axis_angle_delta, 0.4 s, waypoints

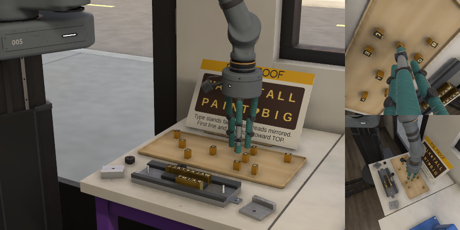R 412 442 57, 0 0 -100, 98 19 0, 31. Camera 1333 -431 587, -77 55 -34, 58 81 -1

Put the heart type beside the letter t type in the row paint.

position: -0.1 1.5 -0.8; rotation: 0.09 -0.03 1.00 7.5
